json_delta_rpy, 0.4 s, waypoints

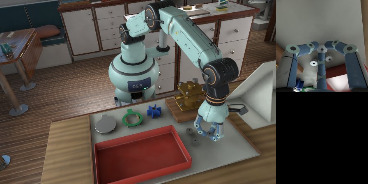R 631 121 43, -1 1 -100, 56 -83 -1, 18, tips 0 -17 145, 15 8 145, -15 7 145. Base. Camera 1073 -208 593, -81 15 -56, 24 97 -8

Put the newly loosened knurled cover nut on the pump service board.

{"arm": {"position": {"x": 0.2, "y": 0.2, "z": -18.0}, "rotation": {"roll": 0.0, "pitch": -0.2, "yaw": 0.3}, "grip": 0.03, "thumb": {"thumb_x": 0.0, "thumb_y": 9.1, "thumb_z": -4.3}, "index": {"index_x": -14.7, "index_y": -7.6, "index_z": -8.0}, "middle": {"middle_x": 13.4, "middle_y": -6.4, "middle_z": -6.9}}}
